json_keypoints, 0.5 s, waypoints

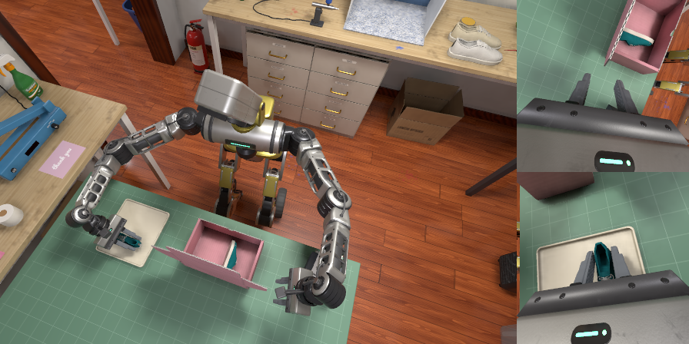R 522 -300 879, 8 66 -74, 99 -12 0, 30. L 583 238 1019, 3 -50 -87, -100 -6 0, 44. Base. Camera 684 198 1917, -46 -10 -88, -22 98 0
{"right": {"points": [512.6, -379.7, 967.9, 497.1, -297.1, 878.7, 546.7, -302.9, 878.6]}, "left": {"points": [579.0, 297.7, 1122.6, 551.3, 235.6, 1018.7, 614.9, 239.7, 1018.8]}, "base": [0.0, 0.0, 0.000]}

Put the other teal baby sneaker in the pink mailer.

{"right": {"points": [475.9, -339.6, 1023.0, 503.4, -262.5, 934.7, 521.3, -271.3, 934.8]}, "base": [0.0, 0.1, 0.000]}
